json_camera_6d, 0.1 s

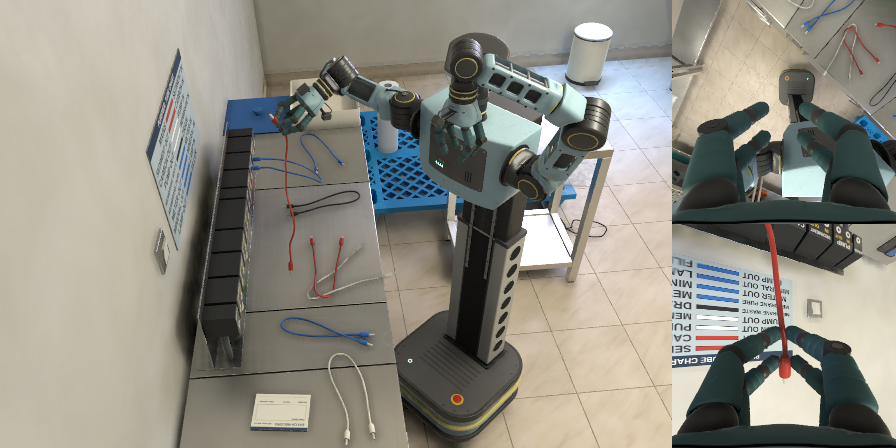R -149 -271 1705, -76 65 5, 45 58 -68, 1, tips 18 -9 131, 19 8 132, -19 14 130, -19 -12 130. L 277 -168 1406, 6 74 67, -66 -47 58, 30, tips 19 23 131, 19 -23 131, -19 -23 132, -19 23 131. Base. Camera 2325, -6 -74 -67
{"right": {"position": [-0.149, -0.271, 1.705], "rotation": [0.471, 0.492, 0.732, 0.450, 0.580, -0.680], "gripper": 0.001, "thumb": [0.018, -0.009, 0.131], "index": [0.019, 0.008, 0.132], "middle": [-0.019, 0.014, 0.130], "ring": [-0.019, -0.012, 0.130]}, "left": {"position": [0.277, -0.168, 1.406], "rotation": [-0.746, 0.477, -0.464, -0.663, -0.471, 0.582], "gripper": 0.030, "thumb": [0.019, 0.023, 0.131], "index": [0.019, -0.023, 0.131], "middle": [-0.019, -0.023, 0.132], "ring": [-0.019, 0.023, 0.131]}, "base": [0.000, 0.000, 0.000]}

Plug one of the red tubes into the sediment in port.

{"right": {"position": [-0.148, -0.273, 1.706], "rotation": [0.466, 0.493, 0.734, 0.455, 0.579, -0.677], "gripper": 0.000, "thumb": [0.018, 0.006, 0.124], "index": [0.019, -0.013, 0.121], "middle": [-0.019, -0.003, 0.123], "ring": [-0.019, 0.005, 0.123]}, "left": {"position": [0.278, -0.171, 1.408], "rotation": [-0.747, 0.476, -0.465, -0.663, -0.471, 0.582], "gripper": 0.030, "thumb": [0.019, 0.023, 0.131], "index": [0.019, -0.023, 0.131], "middle": [-0.019, -0.023, 0.131], "ring": [-0.019, 0.023, 0.131]}, "base": [0.000, 0.000, 0.000]}
